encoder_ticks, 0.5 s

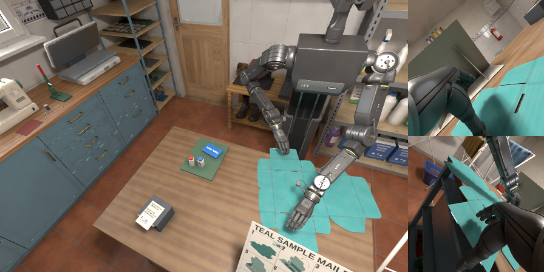R joints -41 33 -27 127 0 -27 4, 218 -96 868, 17 12 -98, 76 61 21, 81, tips 12 -11 103, 18 89 104, 3 90 105, -11 90 102, -24 88 86. L joints 36 3 -52 47 -50 -9 83, 649 -20 890, 51 -22 -83, -74 37 -56, 81, tips 1 17 99, 18 -89 104, 3 -90 105, -11 -90 102, -24 -88 86. Torso joints 874. Base. Camera 1100 -179 1832, -64 -29 -71, -33 94 -9
1577,2420,1743,3490,2053,1739,2090,81,12,-11,103,18,89,104,3,90,105,-11,90,102,-24,88,86,2454,2085,1459,2587,1474,1943,2991,81,1,17,99,18,-89,104,3,-90,105,-11,-90,102,-24,-88,86,874,0,0,2048

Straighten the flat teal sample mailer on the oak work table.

1586,2432,1730,3493,2064,1736,2086,81,12,-11,103,18,89,104,3,90,105,-11,90,102,-24,88,86,2404,2047,1565,2598,1355,1988,3004,75,26,-1,106,18,-89,104,3,-90,105,-11,-90,102,-24,-88,86,873,0,0,2048
